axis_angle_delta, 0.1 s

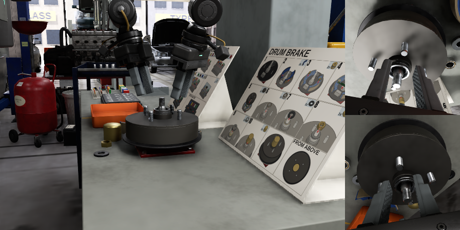R 538 -41 152, -21 22 -95, -72 -70 0, 32. L 464 37 152, 22 -21 -95, 72 70 1, 32. Camera 290 -846 274, 27 94 -21, 96 -27 0

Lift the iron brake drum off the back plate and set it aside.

right position: 0.2 0.1 -2.6; rotation: -0.02 0.00 1.00 0.3
left position: 0.0 0.0 -2.6; rotation: -0.94 0.35 -0.05 0.3
